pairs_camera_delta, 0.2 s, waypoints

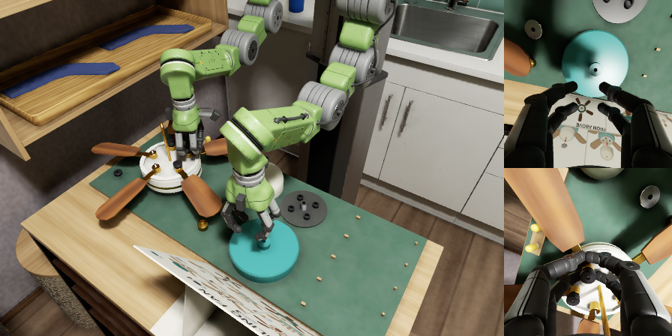R -167 -53 1043, 3 72 69, -11 69 -71, 0, tips 19 -9 142, 18 3 140, -18 17 146, -18 -17 146. L -1 125 806, 3 72 69, 91 26 -31, 31, tips 19 23 146, 18 -24 147, -18 -23 146, -18 24 147. Base. Camera 786, -3 -72 -69

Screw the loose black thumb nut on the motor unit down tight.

R: position x=-5 y=+6 z=-9 rotation rx=+1.3 ry=+26.7 rz=+25.6 grip=+24 thumb thumb_x=+0 thumb_y=-13 thumb_z=+3 index index_x=+0 index_y=+17 index_z=+6 middle middle_x=+0 middle_y=+2 middle_z=+0 ring ring_x=+0 ring_y=-2 ring_z=+0 | L: position x=+0 y=+0 z=+0 rotation rx=+0.1 ry=-0.1 rz=+0.1 grip=+1 index index_x=+0 index_y=+0 index_z=+0 middle middle_x=+0 middle_y=+0 middle_z=+0 ring ring_x=+0 ring_y=+0 ring_z=-1 | base forward=+0 left=+0 turn_left=+0.0
